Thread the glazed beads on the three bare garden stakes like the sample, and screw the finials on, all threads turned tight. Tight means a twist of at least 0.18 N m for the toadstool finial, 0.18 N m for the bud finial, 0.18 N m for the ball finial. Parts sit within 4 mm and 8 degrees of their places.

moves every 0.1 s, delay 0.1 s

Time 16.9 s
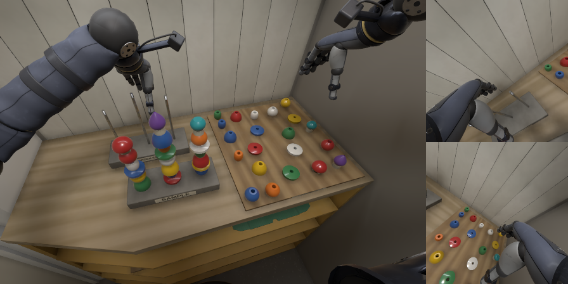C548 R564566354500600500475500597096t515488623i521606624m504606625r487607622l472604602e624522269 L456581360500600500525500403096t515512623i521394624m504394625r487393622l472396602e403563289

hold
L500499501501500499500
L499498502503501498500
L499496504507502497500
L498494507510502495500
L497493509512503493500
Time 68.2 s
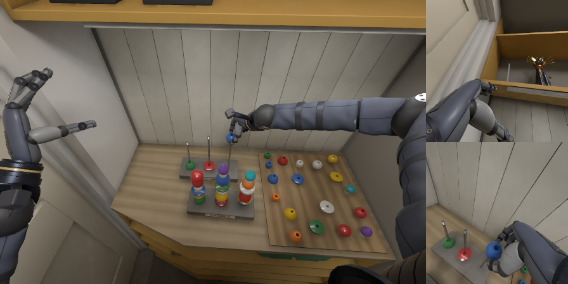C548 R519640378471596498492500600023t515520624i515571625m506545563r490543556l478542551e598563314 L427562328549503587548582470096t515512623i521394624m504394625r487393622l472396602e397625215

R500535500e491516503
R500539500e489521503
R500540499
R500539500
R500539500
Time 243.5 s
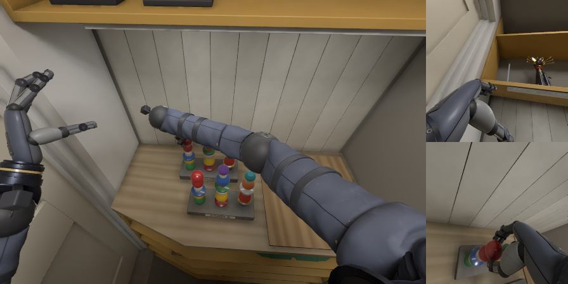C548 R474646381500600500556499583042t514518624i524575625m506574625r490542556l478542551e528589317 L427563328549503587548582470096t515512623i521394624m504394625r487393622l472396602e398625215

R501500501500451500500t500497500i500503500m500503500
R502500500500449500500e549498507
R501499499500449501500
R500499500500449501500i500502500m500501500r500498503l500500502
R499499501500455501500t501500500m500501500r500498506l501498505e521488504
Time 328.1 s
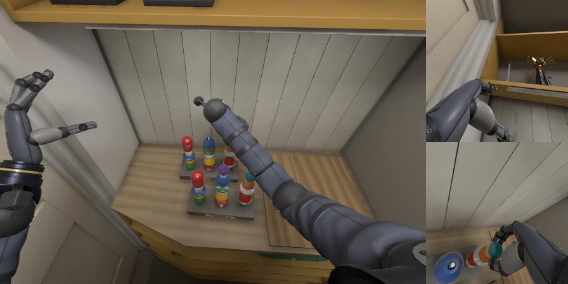C548 R518639377500600500567500575035t512521624i524572625m506571625r490543556l478542551e552618300 L427563328549503587548582470096t515512623i521394624m504394625r487393622l472396602e398625215

R501500500499453500500t500499500m500502500r500500501l500500501
R500500500500453500500t502499500i500501500r500498504
R500500500500452500500i500501500m500502500r500499503l501498505
R500500501500452501500t502499500i500501500r500498506l500499503
R500500501500452501500i500501500m501501500r500499505l500498505
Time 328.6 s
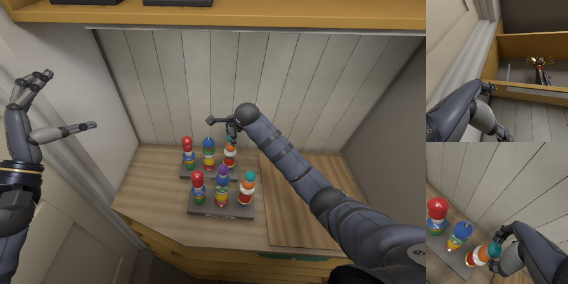C548 R518639377501600500482500598040t514519624i524574625m506574625r490541559l478541553e574617297 L427562328549503587548582470096t515512623i521394624m504394625r487393622l472396602e397625215

R500499501500453501500r500500504l500499504
R500500501499453501500r500500502l501499504
R500500501499452501500r500500502
R500499501500452501500
R499499501500453501500
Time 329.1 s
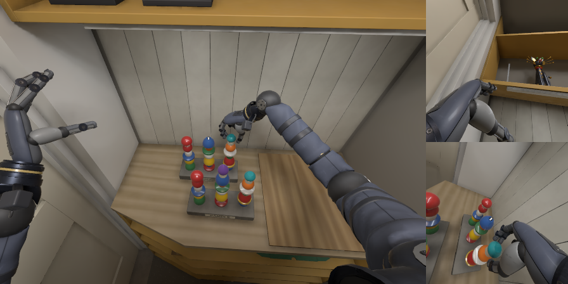C548 R518640377501600500412501547041t514519624i524575625m507575625r490541565l479539559e581607303 L427562328549503587548582470096t515512623i521394624m504394625r487393622l472396602e397625215

R499499500500453500500r500500501
R499500500500453500500
R499499500500456500500
R499499500500459500500
R500500500500468500500
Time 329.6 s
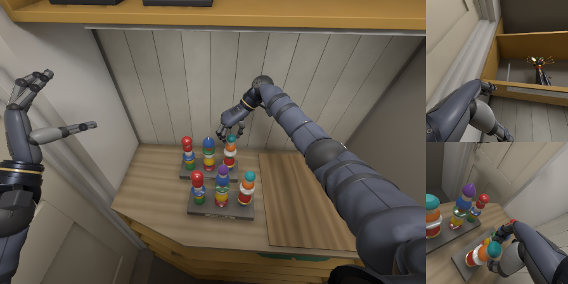C548 R518639377500600500408500461041t514519624i524575625m507575625r490540566l479539560e566593318 L427563328549503587548582470096t515512623i521394624m504394625r487393622l472396602e397625215

R500500500500484500500
hold
hold
R502500500
Rt501507500i500492500m500493500
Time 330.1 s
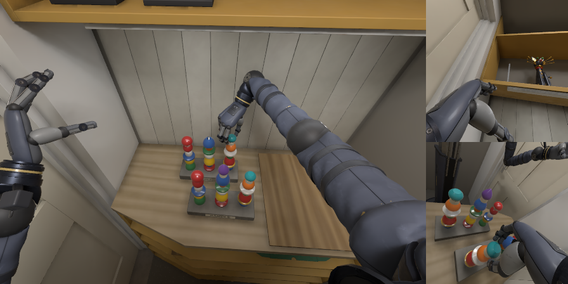C548 R518639378500600500423500436041t514519624i524575625m507575625r490540566l479539560e555585322 L427562328549503587548582470096t515512623i521394624m504394625r487393622l472396602e397625215

R500500499500501500500t501512500i500488500m500489500
R500500499500503500500t500505500i500495500m500495500
R501500500500503500500t500504499i499500499m500502500r500500499l500500499
R501501500500511500500t501509498i499499499m499501499r500500497l500500498
R501501500500527500500t502511497i499496498m499498498l501500497
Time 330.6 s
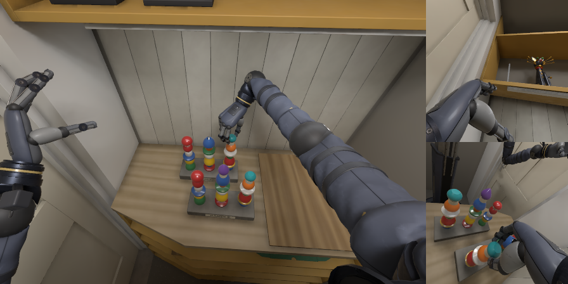C548 R518639378500600500421500438032t514523625i524570626m507570625r490540566l479539559e557586322 L427563328549503587548582470096t515512623i521394624m504394625r487393622l472396602e398625215

R501501500500539500500t502509498r500500497
R500501499500544500500t502510498i499492499m500495499r500500497l501501497
R500501499500546500500
R500501500500547500500r500500497l500500498
R500501500501547500500r500500497l500500498
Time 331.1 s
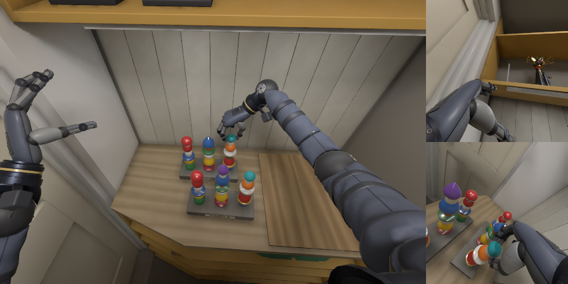C548 R518640378501600500400501504030t514525624i524570625m506569624r490540561l479540555e575602310 L427562328549503587548582470096t515512623i521394624m504394625r487393622l472396602e397625215

R500501500501547500500
R501501500500547500500t503511498i499494499r499501497l500501498
R501501500500547500500
R500501500500547500500
R500501500500547500500i499493498m500497499r500501499l500501499
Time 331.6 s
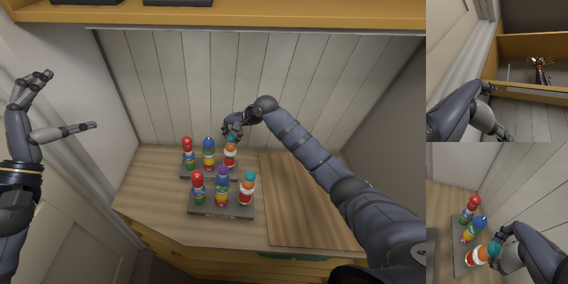C548 R519640377500600500441500580030t515524624i524570626m506569625r490541557l479540552e583611299 L427562328549503587548582470096t515512623i521394624m504394625r487393622l472396602e397625215

R500501500500547500500
R499501500500547499500
R499501500499547499500t501511498r500502499
R500501501499547499500
R500501501500548499500
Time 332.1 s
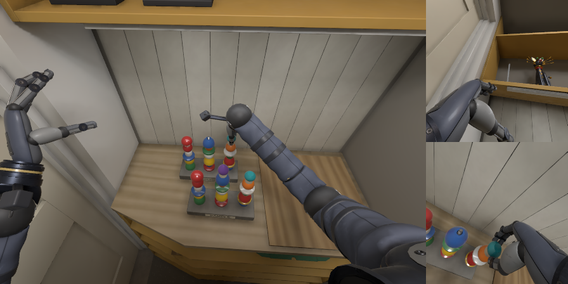C547 R519640377499600500525500597030t515524624i524570625m506569625r490542556l478541551e566618298 L427562328549503587548582470096t515512623i521394624m504394625r487393622l472396602e397625215

R500501500500548499500
R500501500499541499500
R500501500499523499500
Rt503512497i499495499
hold
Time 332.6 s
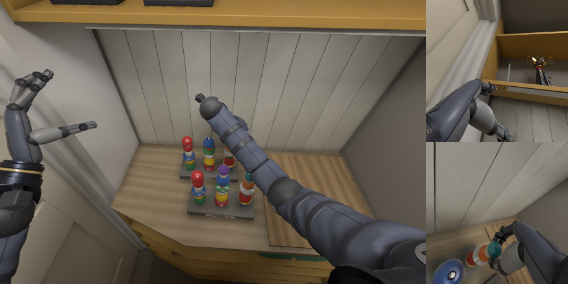C548 R519640377500600500584500554030t514524624i524569625m506569624r490543556l478541551e546615302 L427563328549503587548582470096t515512623i521394624m504394625r487393622l472396602e398625215

hold
R500500501500499500500t502508499i500496500m500498500
R501500501500495500500t500502500i500499500m500499500
R501500501500478500500t499499500i500501500m500501500e524506496
R501500501500460500500t499498500i500502500m500503500
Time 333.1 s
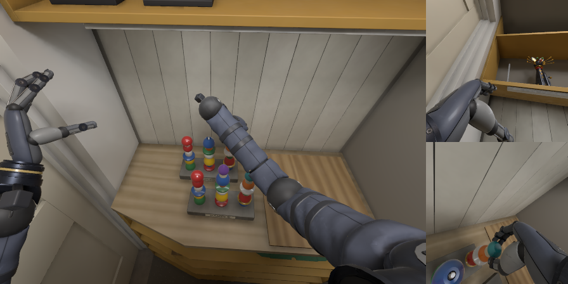C548 R519640377500600500583500556031t515523624i524570626m506569625r490543556l478541551e546616302 L427563328549503587548582470096t515512623i521394624m504394625r487393622l472396602e398625215

R501500501500452500500t500497500i500504500m500504500
R501500500500450500500t500497500m500504500
R500499500500450501500
R500499500499451501500r500499502l500499501e543491497
R500499500500451501500i500501500m500501500r500498504
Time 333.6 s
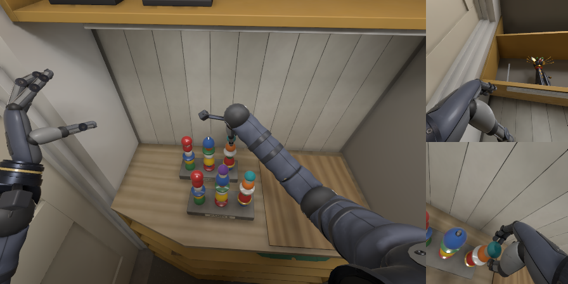C548 R519640377501600500511500599039t514519624i524574626m506574625r490543556l478541551e569618298 L427562328549503587548582470096t515512623i521394624m504394625r487393622l472396602e397625215

R500499501500451501500t501499500m500501500r500496505l501498505
R500500501500451501500r500498506l501499504
R499499501500450501500r500500504
R499499501500450501500r500501503l500500502
R499499501500451501500r500500502
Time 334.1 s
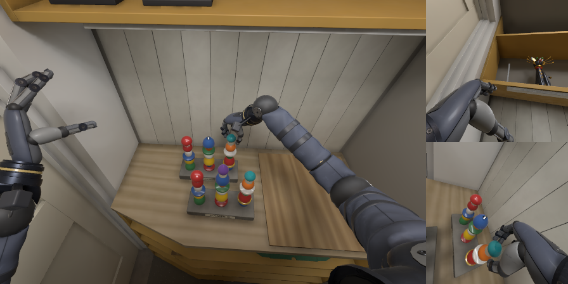C548 R518640377501600500426501568041t515518624i524575626m506575625r490540563l479540556e583609301 L427562328549503587548582470096t515512623i521394624m504394625r487393622l472396602e397625215

R499499501499451501500r500500502l500500502
R499499501499451501500r500500502l500500502
R499499500500451501500m500501500
R499499499501452501500
R499499500500460500500l501500501
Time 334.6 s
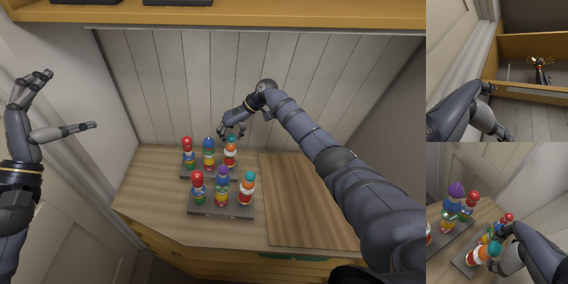C548 R518640377500600500402500481042t515518624i524575626m506575625r490540566l478539559e572597314 L427562328549503587548582470096t515512623i521394624m504394625r487393622l472396602e397625215

R499500500500468499500
R500500500501471499500
R501500500500479500500
R501500499500490500500
R501500499
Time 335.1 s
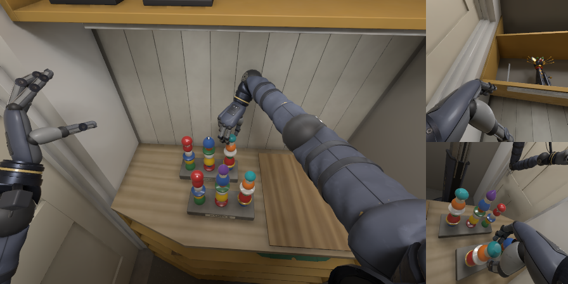C548 R518639378500600500431500428042t515518624i524575626m506576625r490540566l479539560e550581324 L427562328549503587548582470096t515512623i521394624m504394625r487393622l472396602e398625215

hold
hold
hold
R499500500500501500500t500504500i500495500m500496500
R499500500500503500500t500512500i500488500m500489500
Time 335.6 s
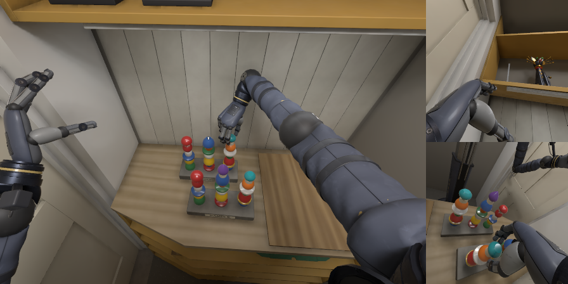C548 R518639377500600500432500426042t515518624i524575626m506576625r490540566l479539560e549580324 L427562328549503587548582470096t515512623i521394624m504394625r487393622l472396602e397625215

R500500500500503500500i500492500m500489500
R501500500500505500500t500499500i500499500m500496500
R501501501500516500500t501503499i499496499m500500499
R501502501500528500500t501509498i499493499m500498499r500500498l500500499
R501501500500534500500t502513497i499491498m500496498r500500497l500500497
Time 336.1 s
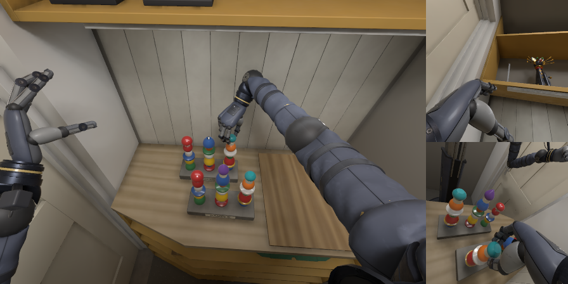C548 R518639378500600500423500436032t515522625i524569626m506569625r490540566l479539560e556585322 L427562328549503587548582470096t515512623i521394624m504394625r487393622l472396602e398625215

R501501500500541500500
R501502501500547500500r500500497l501500497
R501501500500548500500i498492498m500496499r500500497
R501501500501549500500l500500498
R501501500501549500500r500500497l500500498
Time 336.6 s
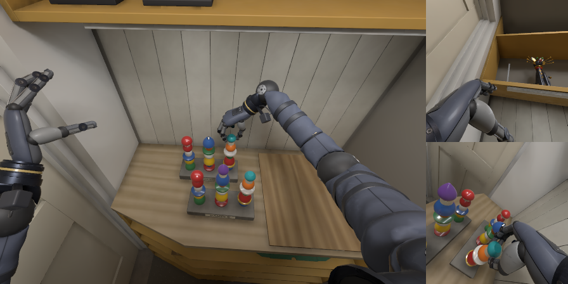C548 R518640378501600499401501510030t514524624i525569626m506568625r490540562l479539556e577602310 L427562328549503587548582470096t515512623i521394624m504394625r487393622l472396602e397625215

R501501500501549500500
R501501500500549500500r500500497l500501498
R500501499500549501500
R500501500500549500500
R500501500500549500500r499501499l500501498
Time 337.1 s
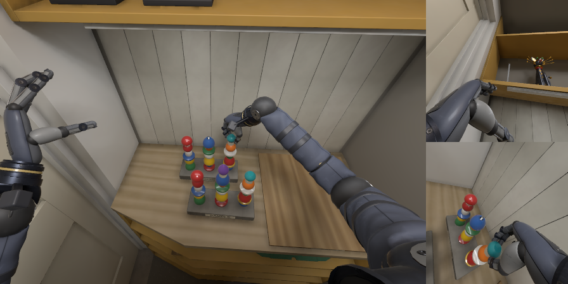C548 R519640377500600500449500586030t514524624i524569626m506568625r491540558l479540553e583611299 L427562328549503587548582470096t515512623i521394624m504394625r487393622l472396602e397625215

R500501500500549500500
R500501500500549499500
R500501500499549499500r500501499
R500501500499549499500
R500501500499549499500
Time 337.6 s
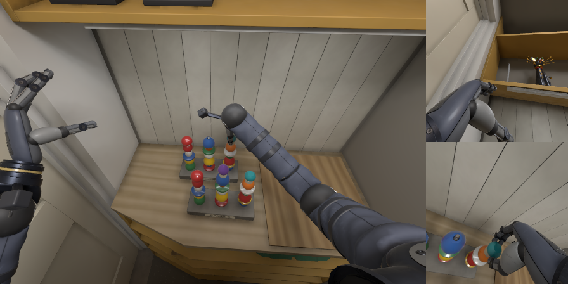C547 R519640377499600500539500592030t515523624i524568626m506568625r490541557l478541551e564618300 L427562328549503587548582470096t515512623i521394624m504394625r487393622l472396602e397625215

R499501500499544499500m500497499r500502499e458488512
R499501500499526499500
R500500500500509499500
hold
hold
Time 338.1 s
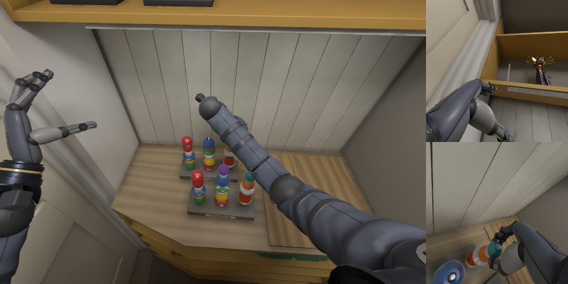C548 R519640377500600500585500553030t514523624i524568626m506568625r490543556l478541551e547614304 L427563328549503587548582470096t515512623i521394624m504394625r487393622l472396602e398625215

R500500500499498500500t502509499i499495499m500498500
R500500500499494500500t500503500i500498500m500499500
R500500500500478500500t500499500i500501500m500501500
R501500501500460501500t499498500i500502500m500502500
R501500500500452501500t500497500i500503500m500504500
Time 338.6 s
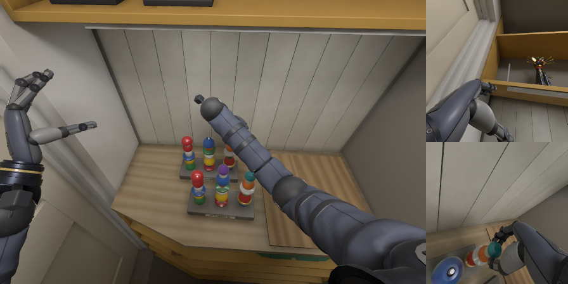C548 R519640377500600500575500566031t514522624i524569626m506569625r490543556l478541551e551616303 L427563328549503587548582470096t515512623i521394624m504394625r487393622l472396602e398625215

R501500500500451500500t500496500i500505500m500505500e548501492
R500500500500451500500i500505500r500499502l501498502
R500500501500451501500t501499500m500503500r500498506l500498505
R500499501500451501500r500498504
R500499500500451501500r500498506
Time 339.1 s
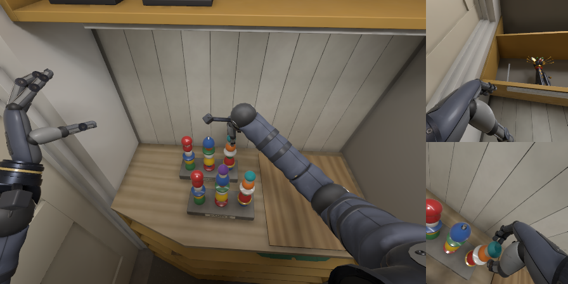C548 R519640377501600500492500600042t514518624i524575626m506574625r490542558l479540553e575615298 L427562328549503587548582470096t515512623i521394624m504394625r487393622l472396602e397625215

R500499501500451501500r500499505l500501503
R500499501500451501500
R500500501499451501500l501500502
R499500501499451501500r500500501l500500501
R499499501500451501500l500500501
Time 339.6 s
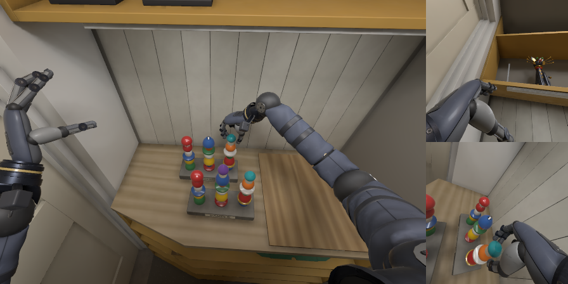C548 R518640377501600500415501553042t515518624i524576626m506575625r490540565l478540558e584606303 L427562328549503587548582470096t515512623i521394624m504394625r487393622l472396602e397625215

R499499501500451501500l500500501
R499499500500451500500
R499499500500452500500
R499499500500460500500l501499501
R499500500500468500500
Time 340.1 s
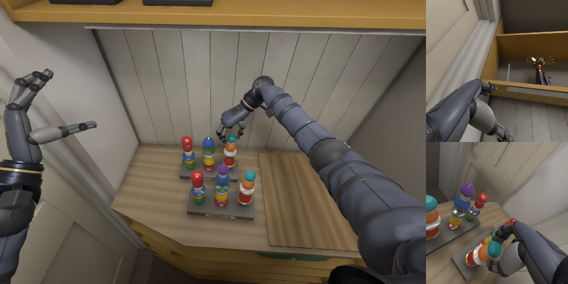C548 R518640377500600500407500463042t515518624i524576626m506575625r490540566l478540559e567593317 L427562328549503587548582470096t515512623i521394624m504394625r487393622l472396602e397625215

R500500500500472500500
R501500500500478500500
R501500499
R501500499500498499500
hold
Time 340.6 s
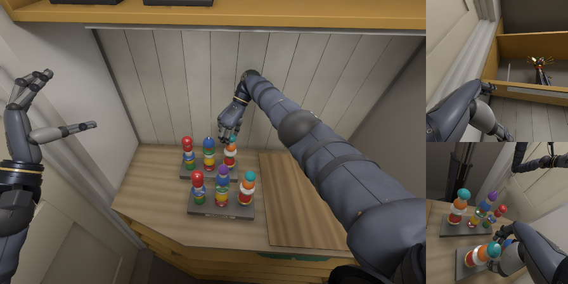C548 R518639377500600500432500427042t515518624i524576626m506575625r490540566l479539560e550580324 L427562328549503587548582470096t515512623i521394624m504394625r487393622l472396602e398625215

hold
hold
R499500501500501500500t500504500i499494499m500497500
R499500501500502500500t500512500i499488499m500488500
R500500500501503500500t500504499i500496499m500498499l500500499
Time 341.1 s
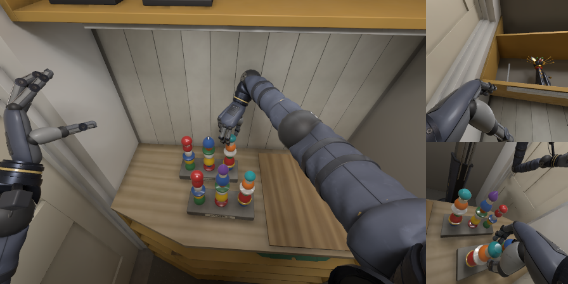C548 R518639377500600500432500427040t515519624i524574626m506575625r490540566l479539560e549579324 L427562328549503587548582470096t515512623i521394624m504394625r487393622l472396602e397625215

R501500500500505500500t501507498i500497499m500498499r500500498l500500498
R501501500500516500500t501510497i499495498m500499498r500500497l500500497
R500500500500528500500i499495499l501500497
R501500499500534500500t502510498i499493499m500497499r500500497
R501501499500540500500r500500497l501501497
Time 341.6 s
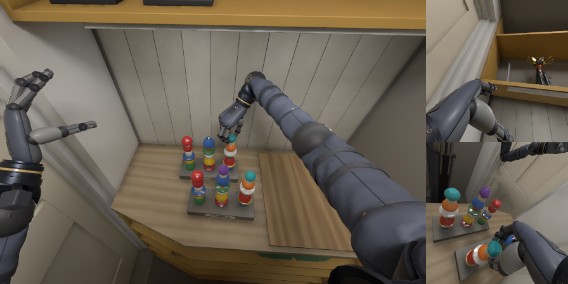C548 R518640378501600500416501446030t514524624i524570625m506569624r490540563l479539557e561588320 L427562328549503587548582470096t515512623i521394624m504394625r487393622l472396602e397625215

R501501499501546500500t502508499i499494499m500498500
R501501499501549500500t502509499i499494499r500500497l500500498e541525472
R500501499500549501500l500500498
R500501500500549501500t503509498m500497499r500501497
R500501500500549500500t503511498i499492499m500496499l500501498
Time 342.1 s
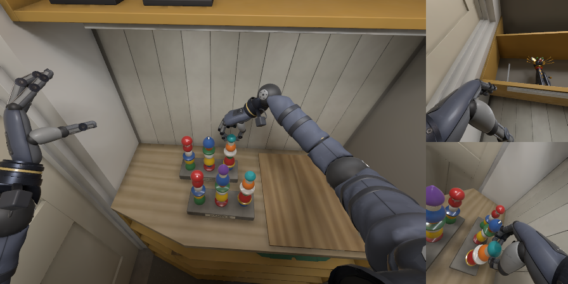C548 R518640378500600500404500529030t514524624i524570625m506569624r491540559l479539553e582603307 L427562328549503587548582470096t515512623i521394624m504394625r487393622l472396602e397625215

R500501499500549500500
R499501499500549500500t503510498r499501499l500501499
R499502500500549500500
R499502500500549500500
R499501500500549499500t503511498r500501499l500501499
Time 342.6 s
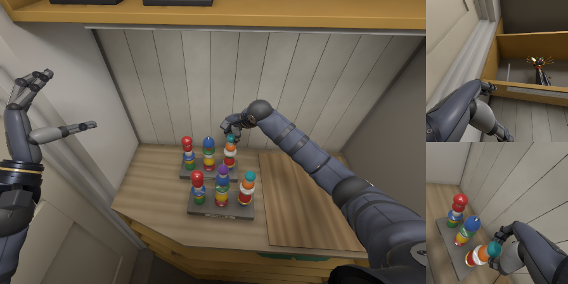C548 R519640377499600500466500594030t514524624i524570626m506568624r490541557l479541551e583611299 L427562328549503587548582470096t515512623i521394624m504394625r487393622l472396602e397625215

R499501500499549499500
R499501500499549499500
R499501500499549499500
R499501500499549499500
R499501500499545499500
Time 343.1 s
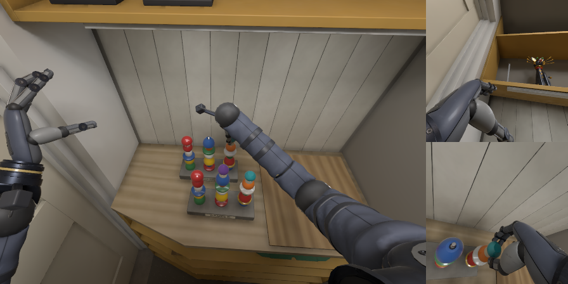C547 R519640377499600500555500584030t515523624i524569626m506568624r490542556l478542551e561616302 L427562328549503587548582470096t515512623i521394624m504394625r487393622l472396602e397625215

R499501500499527499500
hold
hold
hold
R499501501499499499500t503509499i499495499m500498500r500501500
